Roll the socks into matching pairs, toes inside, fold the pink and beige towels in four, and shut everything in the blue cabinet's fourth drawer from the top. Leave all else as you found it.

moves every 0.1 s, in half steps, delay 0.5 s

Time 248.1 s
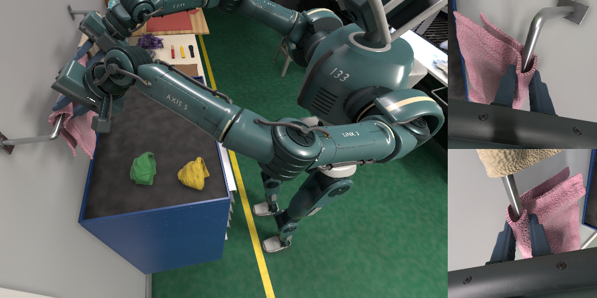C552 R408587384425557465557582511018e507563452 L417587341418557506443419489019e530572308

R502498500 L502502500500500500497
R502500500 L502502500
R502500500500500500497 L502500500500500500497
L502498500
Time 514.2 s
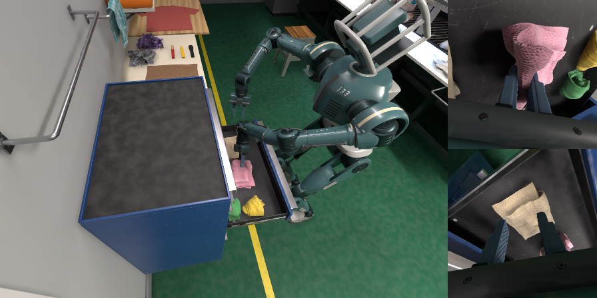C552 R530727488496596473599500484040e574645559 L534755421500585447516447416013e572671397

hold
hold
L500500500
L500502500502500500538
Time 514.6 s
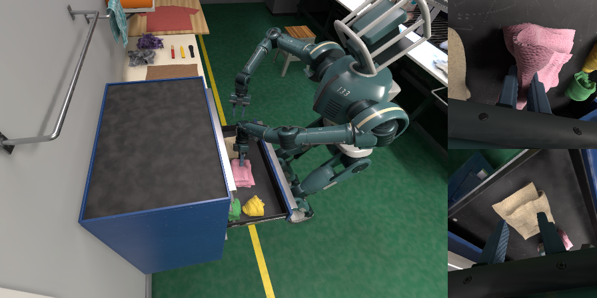C552 R530727488496596473599500484040e574645559 L534758425500585447516447416013e575673403

L500502502506502501500
L497500506509502504500
L498498510511500504500
L498498512510500502500
L497498514510500502500
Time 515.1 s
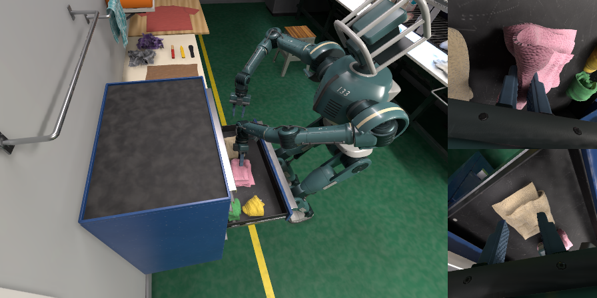C552 R530727488496596473599500484040e574645559 L534758425500585447516447416013e575673404

L497498514510500502500
L498496510510500502500
L498496510510500502500
L498494508508500502500
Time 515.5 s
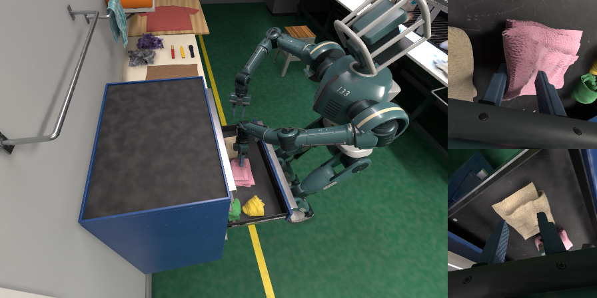C552 R530727488496596473599500484040e574645559 L533759426497588452516453413042e574672400

L499490506506500501500
L499486506506500501500
L499484504
L501482504504500499500
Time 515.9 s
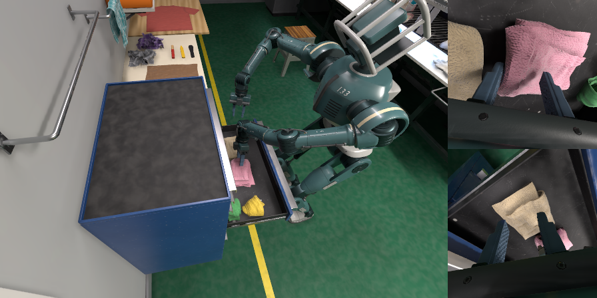C552 R530727488496596473599500484040e574645559 L533758429496591459516460410051e573672397

L501480504506500501500
L502478502
L502478500504500501500
L502476500508500500500
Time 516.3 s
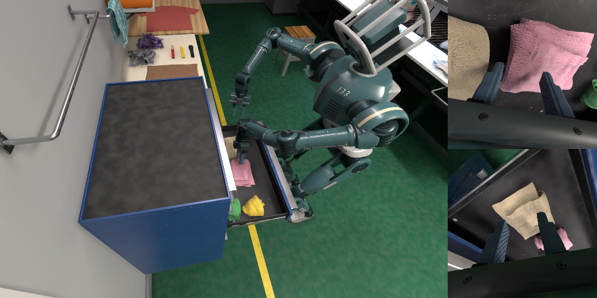C552 R530727488496596473599500484040e574645559 L533756430495593464517465408051e572670394

L502474498510500502500
L505472497510500502500
L505468493508500502500
L506466491508500502500
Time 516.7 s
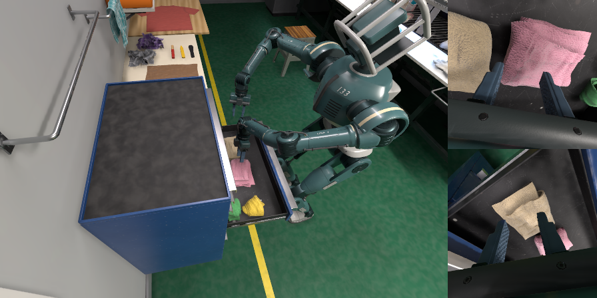C552 R530727488496596473599500484040e574645559 L533752431495594467517468407051e570668390

L505472493508500502500
hold
hold
hold
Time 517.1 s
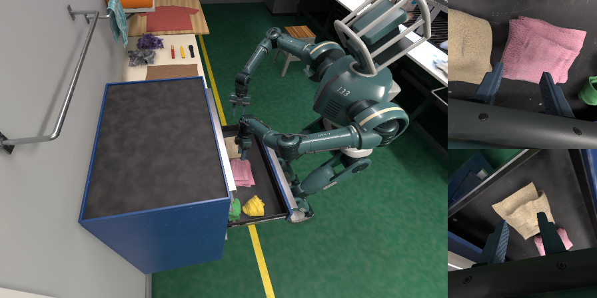C552 R530727488496596473599500484040e574645559 L534746431494596473517475405051e569664383

hold
hold
Re506512503
Re509526504
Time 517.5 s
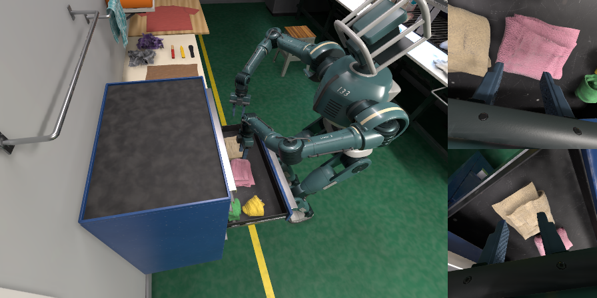C552 R530727488496596473599500484040e574645559 L535740429492597478517479404051e568661377

Re513534505
R500500502e513530505
Re512528502
Re510530500
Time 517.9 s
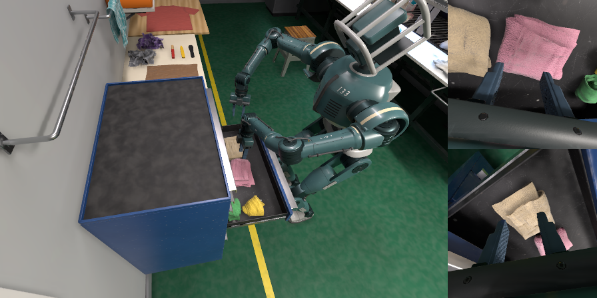C552 R529727488496596473599500484040e574645559 L535741429493597478517479404051e568662377

Re512532500
R500500500502500500500e512532500
Re511532498
Re511532496
